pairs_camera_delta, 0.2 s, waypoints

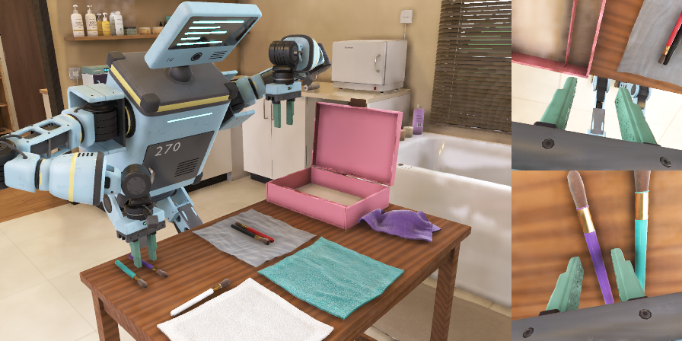R -280 223 1089, 2 95 31, -67 25 -70, 33. L 87 -150 1336, 2 95 32, -72 23 -65, 44. Base. Camera 1287, -3 -95 -31

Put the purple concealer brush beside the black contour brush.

R: position x=+0 y=+9 z=+3 rotation rx=-0.3 ry=-0.1 rz=+0.4 grip=-26 | L: position x=+0 y=+0 z=+0 rotation rx=-0.6 ry=+0.3 rz=-0.3 | base forward=+0 left=+0 turn_left=+0.0
